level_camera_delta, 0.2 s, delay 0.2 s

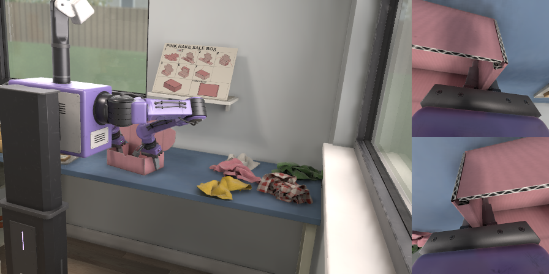R -208 605 1678, 19 93 32, -87 2 49, 13. L -412 602 1787, 14 94 32, -88 -3 47, 14. Base. Camera 629, 2 25 97, 100 -7 0

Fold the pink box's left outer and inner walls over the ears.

R499503501500500496495 L498503502500498502495 B500500500
